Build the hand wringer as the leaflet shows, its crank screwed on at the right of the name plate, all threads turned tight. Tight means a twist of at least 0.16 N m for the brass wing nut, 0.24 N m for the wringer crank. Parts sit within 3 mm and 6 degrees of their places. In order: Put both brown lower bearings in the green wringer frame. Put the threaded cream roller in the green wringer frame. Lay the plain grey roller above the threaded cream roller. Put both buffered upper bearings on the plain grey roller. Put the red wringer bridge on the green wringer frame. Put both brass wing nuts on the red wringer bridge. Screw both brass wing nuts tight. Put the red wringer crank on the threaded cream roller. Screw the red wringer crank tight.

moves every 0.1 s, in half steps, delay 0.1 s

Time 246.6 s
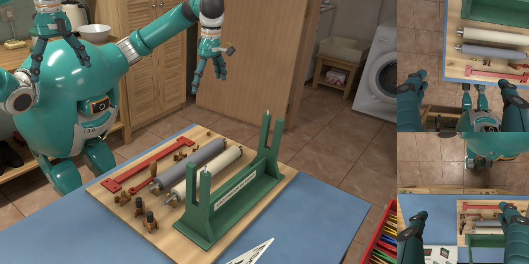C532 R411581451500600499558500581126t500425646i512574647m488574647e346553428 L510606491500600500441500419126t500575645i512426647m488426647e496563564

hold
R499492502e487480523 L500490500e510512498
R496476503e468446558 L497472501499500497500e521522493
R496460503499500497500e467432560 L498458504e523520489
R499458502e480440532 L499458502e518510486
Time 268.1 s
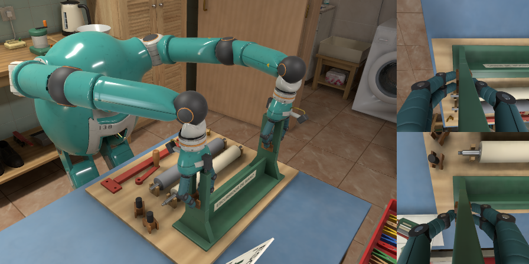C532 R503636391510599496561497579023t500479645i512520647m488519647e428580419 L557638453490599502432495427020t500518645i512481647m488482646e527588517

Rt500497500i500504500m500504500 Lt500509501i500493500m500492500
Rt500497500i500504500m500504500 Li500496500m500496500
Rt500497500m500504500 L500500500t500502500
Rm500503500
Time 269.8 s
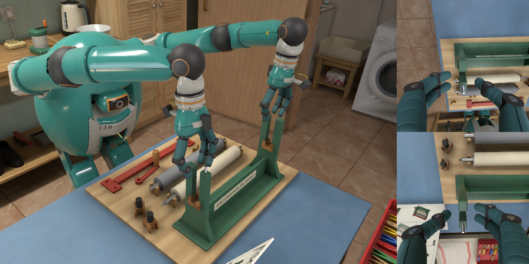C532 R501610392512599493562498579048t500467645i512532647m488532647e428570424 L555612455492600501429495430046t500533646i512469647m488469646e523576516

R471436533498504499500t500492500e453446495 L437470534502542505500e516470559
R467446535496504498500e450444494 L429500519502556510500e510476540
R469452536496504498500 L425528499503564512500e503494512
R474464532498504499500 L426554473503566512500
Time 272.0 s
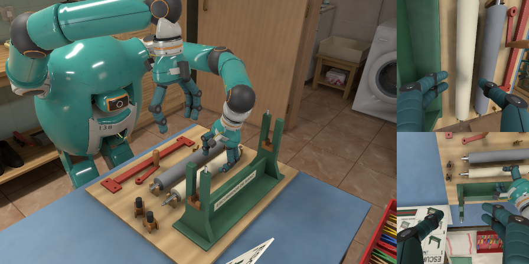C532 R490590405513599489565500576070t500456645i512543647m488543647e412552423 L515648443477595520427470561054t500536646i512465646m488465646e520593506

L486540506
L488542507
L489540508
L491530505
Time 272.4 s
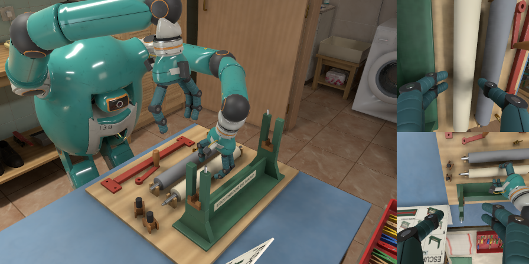C532 R490590405513599489565500576070t500456645i512543647m488543647e412552423 L512656444477595520427470561054t500536646i512465646m488465646e522597508

L494520504
L496512503
hold
hold
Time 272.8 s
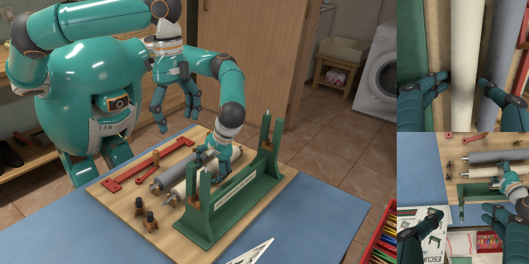C532 R490590405513599489565500576070t500456645i512543647m488543647e412552423 L511661445477595520427470561054t500536646i512465646m488465646e523599508

hold
Lt500491500i500508500m500508500
Lt500497500i500502500m500502500
Lt500489498i500508499m500508499
Lt500495500i500505500m500505500
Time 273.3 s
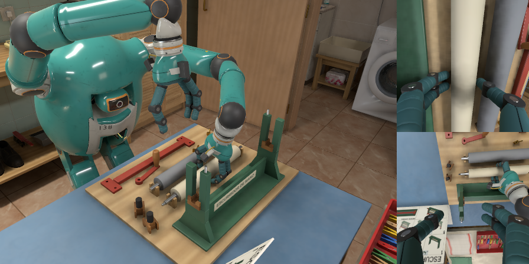C532 R490590405513599489565500576070t500456645i512543647m488543647e412552423 L511661445477595520427470561046t500532646i512468647m488469646e523599508

Lt500498500
Lt500502501i500500501m500500501
Lt500491498i500505499m500505499
Lt500482494i500512497m500511497
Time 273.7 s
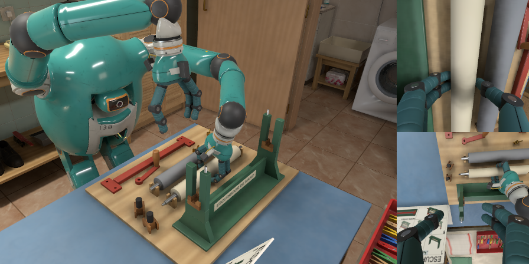C532 R490590405513599489565500576070t500456645i512543647m488543647e412552423 L511661445477595520427470561042t500530646i512472647m488472647e523599508

Lt500477492i500516495m500516495
Lt500480493i500514496m500514496
Lt500481494i500515496m500515496
Lt500482495i500514497m500514497
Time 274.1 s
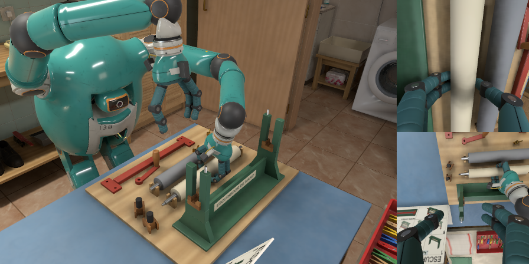C532 R490590405513599489565500576070t500456645i512543647m488543647e412552423 L511661445477595520427470561038t500528645i512473646m488473646e523600508

Li500513497m500513497
R500496500 L501498498t500483495
R500490500 L501494498i500512497m500512497
R500482500 L500486500t500483495
R500480500 L500474500t500484495
R500480500 L497456501499498502500t500485496
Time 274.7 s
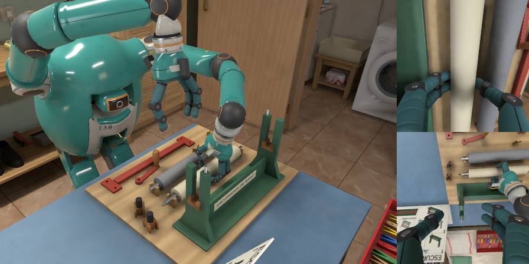C532 R490588405513599489565500576070t500456645i512543647m488543647e413552424 L511661445477595520427470561038t500528645i512472647m488473646e523599509

R500480500 L496442505500494500500t500486496i500512497m500512497e502464510
R500484500 L494426508500486500500
L492420512502476501500
L492422516501464503500t500487496i500511497m500511497
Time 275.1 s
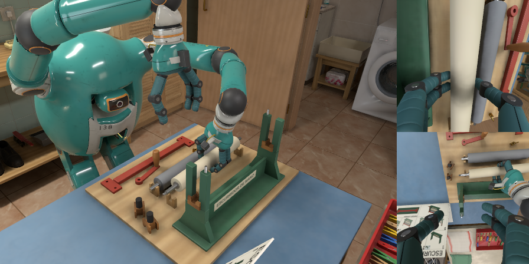C532 R491584405513599489565499576070t500456645i512543647m488543647e414551426 L510650446476595518424470557038t500528645i512472647m488472647e523593510

L491426518499452502500
L495430520499442502500
L499434521501436503500
L501440521501432503500
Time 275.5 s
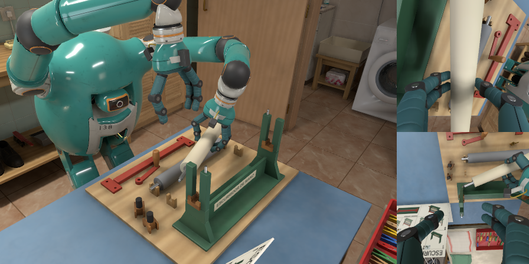C532 R491584405513599489565500576070t500456645i512543647m488543647e414551426 L509634449470595509409469529038t500528645i512472647m488472647e527585519

L504444520501430503500e516462559
L502444519499428502500
L501444521499428502500
L501446516499430502500
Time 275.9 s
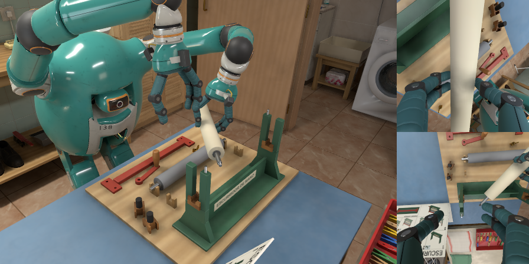C532 R491584405513599490565500576070t500456645i512543647m488543647e414551426 L509623453468595493408468480038t500528645i512472647m488472647e531578531

L502454510499428502500
L501460503498428504500
L502466496498428504500e494468530
L503472488499430502500e490466517
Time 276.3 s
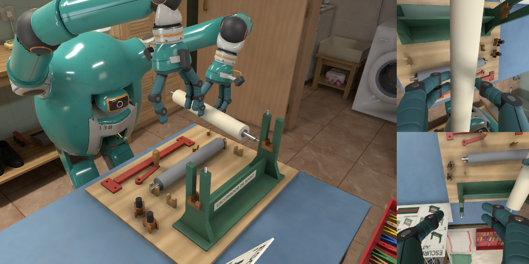C532 R491584405513599489565500576070t500456645i512543647m488543647e414551426 L510613454475594477431466436038t500528645i512472647m488472647e532572542

L502476483499428502500
L501480480497428501500
L501478479498428499500
L501478479498428499500
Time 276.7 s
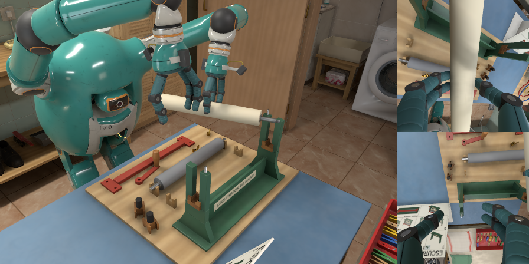C532 R491584405513599489565500576070t500456645i512543647m488543647e414551426 L511609451490594466473465410038t500528645i512472647m488472647e529566544

L500480478497428501500
L503482475497430501500e474466472
L508484469498434499500e470468461
R500504500 L516484461498440499500e470478452
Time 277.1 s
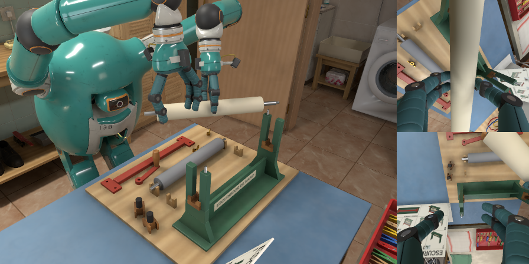C532 R491584405513599489565500576070t500456645i512543647m488543647e414551426 L512605446509593465522464409038t500528645i512472647m488472647e525559539

R500512500 L527490453498446499500e469486445
R497518501 L538494445498454499500e468494438
R497520501 L546496438498462499500e469504432
R498520499 L546500438498470499500e470512434
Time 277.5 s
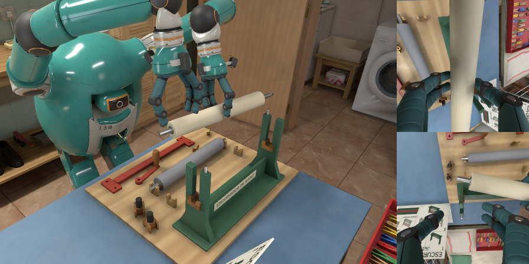C532 R491586405513599489565500576070t500456645i512543647m488543647e413552425 L518604436522593471556463426038t500528645i512472647m488472647e518556527

R500518500 L542502445498478499500e472516438
R499514502 L533500458498484499500e477516451
R499506502 L523496471498490499500e481510466
L512498484e489506481
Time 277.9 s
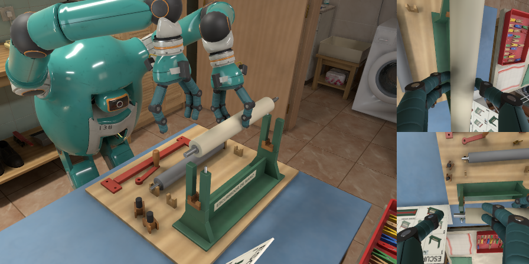C532 R491590405513599489565500576070t500456645i512543647m488543647e412552423 L527605424527593475569463437038t500528645i512472647m488472647e512560514

R499498502 L504496495498498499500
hold
hold
hold
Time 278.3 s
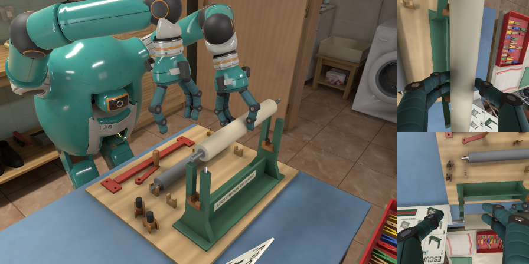C532 R491590405513599489565500576070t500456645i512543647m488543647e412552423 L529605422528593476570463439038t500528645i512472647m488472647e511561511

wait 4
R499498502
hold
hold
hold
L502498501
L504504502499500502500
